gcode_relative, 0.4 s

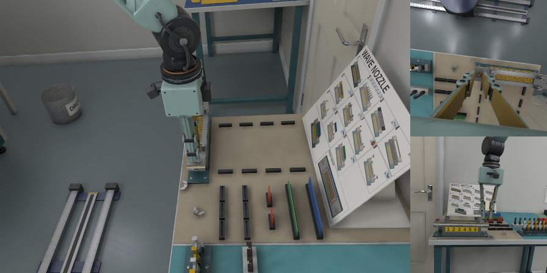R 755 316 122, 0 0 -100, 1 100 0, 24. Camera 868 -335 766, -9 73 -67, 100 4 -9

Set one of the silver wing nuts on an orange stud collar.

G91 G1 X-44.4 Y-19.2 Z-7.9 A-0.1 B0.0 C-4.7 S43.8
